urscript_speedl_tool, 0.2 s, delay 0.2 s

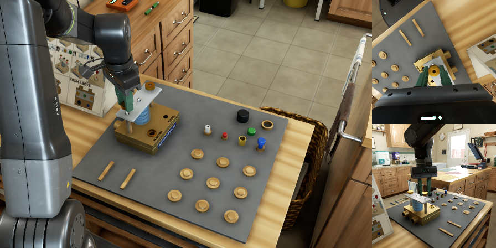R -168 683 763, 0 100 0, -63 0 78, 27. Base. Camera 1677, 0 71 71, 100 1 0

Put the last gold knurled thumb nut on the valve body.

speedl(in_tool([0.002, 0.001, 0.009, 0.00, 0.00, 0.00]), a=5)
rq_move(215)
set_base([0.000, 0.000, 0.00])
